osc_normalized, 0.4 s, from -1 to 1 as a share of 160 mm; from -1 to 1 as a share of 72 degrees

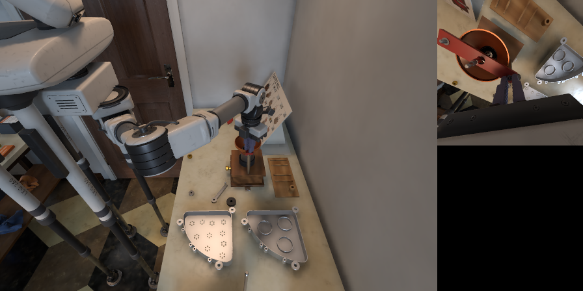R 696 2 231, 0 0 -100, 71 -70 0, 10. Base. Camera 622 -595 786, -5 74 -67, 100 2 -5

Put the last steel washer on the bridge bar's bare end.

[0.000, 0.000, -0.033, 0.000, 0.000, 0.000, 1.00, 0.000, 0.000, 0.000]
